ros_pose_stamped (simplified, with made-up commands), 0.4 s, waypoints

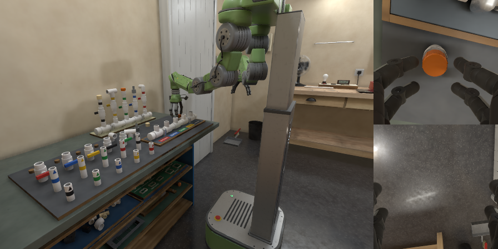R 261 -543 164, 0 0 -100, 99 -16 0, 126, tips 18 -74 147, 18 74 147, -18 74 147, -18 -74 147. L 551 -14 60, -1 0 -100, -20 98 0, 42, tips 19 29 147, 18 -29 147, -18 -29 146, -18 29 146. Base. Camera -232 1053 417, 52 -80 -31, -84 -54 -2
right_pose: {position: {x: 0.2611, y: -0.5428, z: 0.1636}, orientation: {x: 0.763, y: 0.647, z: -0.002, w: 0.001}}
right_gripper: {position: 0.1261}
right_thumb: {thumb_x: 0.0184, thumb_y: -0.0738, thumb_z: 0.1467}
right_index: {index_x: 0.0184, index_y: 0.0737, index_z: 0.1467}
right_middle: {middle_x: -0.0184, middle_y: 0.0737, middle_z: 0.1467}
right_ring: {ring_x: -0.0184, ring_y: -0.0737, ring_z: 0.1467}
left_pose: {position: {x: 0.5509, y: -0.0140, z: 0.0601}, orientation: {x: 0.099, y: -0.995, z: -0.001, w: 0.005}}
left_gripper: {position: 0.0417}
left_thumb: {thumb_x: 0.0186, thumb_y: 0.0291, thumb_z: 0.1468}
left_index: {index_x: 0.0184, index_y: -0.0286, index_z: 0.1470}
left_middle: {middle_x: -0.0184, middle_y: -0.0291, middle_z: 0.1464}
left_ring: {ring_x: -0.0184, ring_y: 0.0290, ring_z: 0.1464}
base: {forward: 0.0000, left: 0.0000, turn_left: 0.000}

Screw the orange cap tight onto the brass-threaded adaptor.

right_pose: {position: {x: 0.2613, y: -0.5430, z: 0.1634}, orientation: {x: 0.763, y: 0.647, z: -0.002, w: 0.002}}
right_middle: {middle_x: -0.0184, middle_y: 0.0736, middle_z: 0.1467}
left_pose: {position: {x: 0.5410, y: -0.0022, z: 0.0600}, orientation: {x: 0.521, y: -0.854, z: 0.000, w: 0.004}}
left_gripper: {position: 0.0416}
left_middle: {middle_x: -0.0184, middle_y: -0.0285, middle_z: 0.1458}
left_ring: {ring_x: -0.0184, ring_y: 0.0285, ring_z: 0.1470}
base: {forward: -0.0001, left: 0.0001, turn_left: 0.000}
